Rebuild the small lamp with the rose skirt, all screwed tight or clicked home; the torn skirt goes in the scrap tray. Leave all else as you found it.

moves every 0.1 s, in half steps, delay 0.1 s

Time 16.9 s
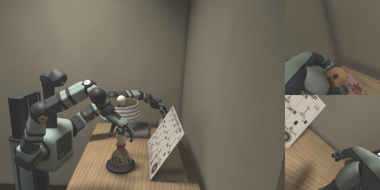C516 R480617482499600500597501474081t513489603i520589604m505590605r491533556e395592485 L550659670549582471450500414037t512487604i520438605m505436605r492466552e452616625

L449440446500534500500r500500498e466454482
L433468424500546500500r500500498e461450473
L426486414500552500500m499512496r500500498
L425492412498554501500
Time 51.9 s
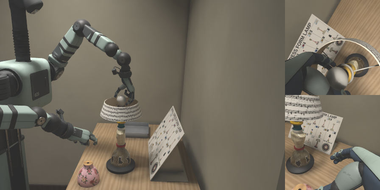C516 R441624483499581559600500500070t513498605i520581606m506581606r492534556e373565402 L476591536452587512416450522057t513496605i520426605m505426605r492466555e420506570

L492500496500612500500
L490500497498610500500
L490498499498610502500
L490498501500610502500
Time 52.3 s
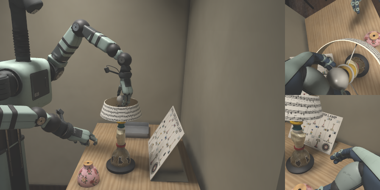C516 R441624483499581559600500500070t513498605i520581606m506581606r492534556e373565402 L476591536477587544460450577057t513496605i520426605m505426605r492466555e420506566

L490500501500612500500
L490498503498612500500
L490498505500612500500
L490498507500610500500
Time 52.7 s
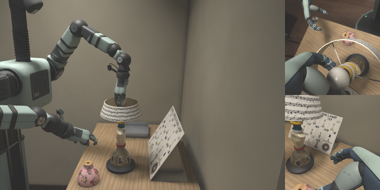C516 R441624483499581559600500500070t513498605i520581606m506581606r492534556e373565402 L476591536517587547530450581057t513496605i520426605m505426605r492466555e419506562

L491500509500610502500
L493500512500610502500
L495498510498612500500
L495498510498612500500
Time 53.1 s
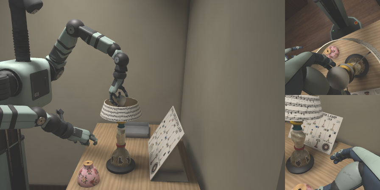C516 R441624483499581559600500500070t513498605i520581606m506581606r492534556e373565402 L475591536546587520580450533057t513496605i520426605m505426605r492466555e416506556

L497498510500598500500e489502479
L500498508500576500500e494498496
L498500508500550502500e498498502
L498500506500522500500
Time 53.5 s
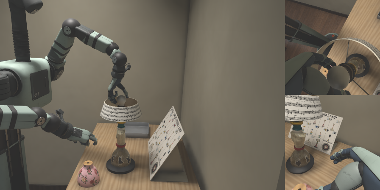C516 R441624483499581559600500500070t513498605i520581606m506581606r492534556e374565402 L475591537548587487584450478057t513496605i520426605m505426605r492466555e412506551

hold
hold
hold
L498500502500498500500t500497500i500504500m500504500
Lt500495500i500505500m500505500
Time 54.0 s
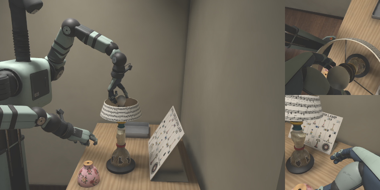C516 R441624483499581559600500500070t513498605i520581606m506581606r492534556e374566402 L475591537548587485582450473056t513495605i520426605m505426605r492466555e412506551

L500500504500496500500i500505500m500505500
L498498502t500495500i500505500m500505500
L498498502500496500500t500496500i500505500m500505500
L498498502500496500500t500496500i500505500m500505500
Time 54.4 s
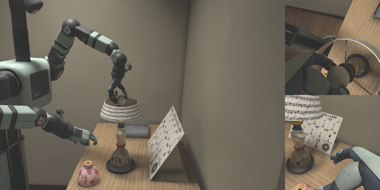C516 R441624483499581559600500500070t513498605i520581606m506581606r492534556e374566402 L475591537548587486583450475045t513490605i520433605m505432605r492466555e412506551

L498500502498496500500t500496500i500505500m500505500
L498500502498494500500t500501500i500499500m500505500
L498498502500480500500t500495499i500503499m500502499
L498498500500462500500t501487498i499505499m500504498r500500498
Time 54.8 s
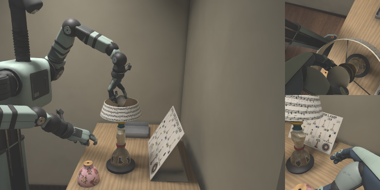C516 R441624483499581559600500500070t513498605i520581606m506581606r492534556e374566402 L475591537548587488584450480041t512489605i520435605m505436606r492466555e412506552

L500500496500432498500t502481497i499509499m500507498
L498500494500404498500t502483497i499508499r500500498
L500500492500390500500t503483497i499510499m499509498r500500498
L502500494500390500500r500500498
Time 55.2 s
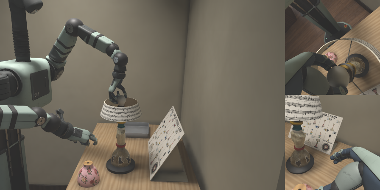C516 R441624483499581559600500500070t513498605i520581606m506581606r492534556e374566402 L475591536548586516582450528038t512487604i520436605m506436605r492466553e415505556

L502500494500388498500i499509499r500500498
L504500496500388498500r500500498
L506500496500388500500
L506500498500390500500t502482497r500500498
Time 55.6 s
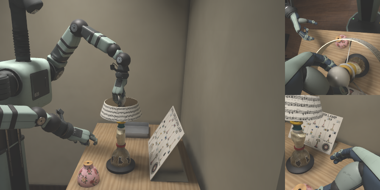C516 R441624483499581559600500500070t513498605i520581606m506581606r492534556e373566402 L476591536520587546535450579038t513488604i520437605m505437605r492466551e419506563

L506500500500388498500
L506500502502388498500e513506523
L506500504502388500500i499507499r500499498
L504500506500390500500
